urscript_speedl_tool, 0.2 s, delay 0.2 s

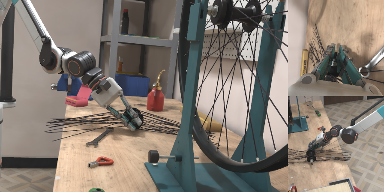R -11 236 955, 73 67 -12, -68 73 -8, 14. Camera 275, 1 15 99, 100 -10 0

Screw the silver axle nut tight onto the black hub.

speedl(in_tool([-0.001, -0.008, 0.005, -1.13, 0.00, -0.25]), a=5)
rq_move(254)
